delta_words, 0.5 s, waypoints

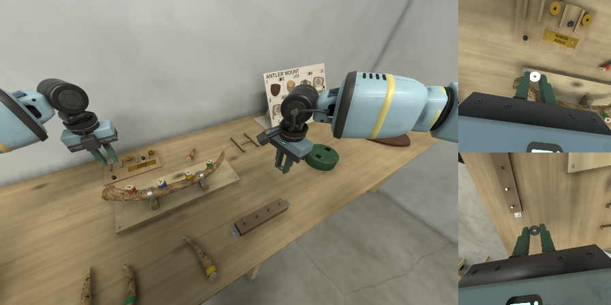R 165 374 351, 3 100 1, -54 1 84, 21. L -380 365 370, 0 100 1, 88 -1 47, 20. Base. Head 0 42. Camera 1366, 0 67 74, 100 0 0

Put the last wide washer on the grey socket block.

R away 1 tipaway 0 close 8 L right 72 up 27 near 55 tipaway 0 close 9 B500500500
